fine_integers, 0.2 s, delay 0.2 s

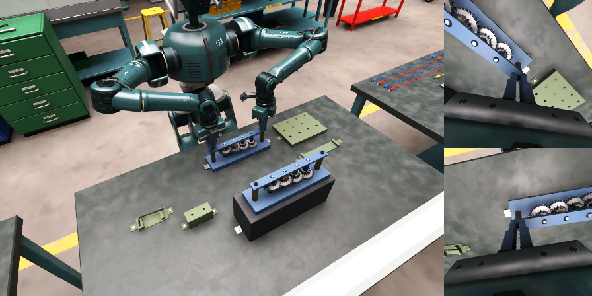R 389 -126 108, -1 0 -100, -6 100 0, 9. L 391 110 108, 0 2 -100, -47 88 1, 9. Base. Camera 1007 -358 779, -64 28 -72, 46 89 -6
38856,-12584,10754,871,-31349,51,872,39110,11021,10780,-7651,30404,219,873,0,0,0

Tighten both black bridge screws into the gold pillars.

38850,-12603,10746,-13109,-28541,143,0,39012,11040,10780,6662,30702,213,0,-6,19,-2
